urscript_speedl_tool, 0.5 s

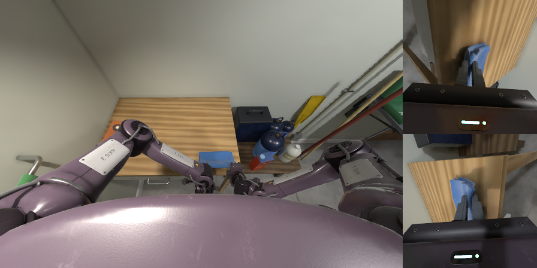R 170 742 246, 0 73 69, 0 69 -73, 8. L 10 742 246, 0 72 69, -1 -69 72, 7. Base. Head 0 58. Camera 1237, 0 85 53, 100 0 0

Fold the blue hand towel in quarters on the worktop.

speedl(in_tool([-0.001, 0.076, -0.008, 0.11, -0.01, 0.00]), a=5) # right
rq_move(243) # right
speedl(in_tool([0.001, -0.075, -0.009, -0.09, 0.00, 0.00]), a=5) # left
rq_move(243) # left
set_base([0.000, 0.000, 0.000])
set_head([0.00, 0.00])
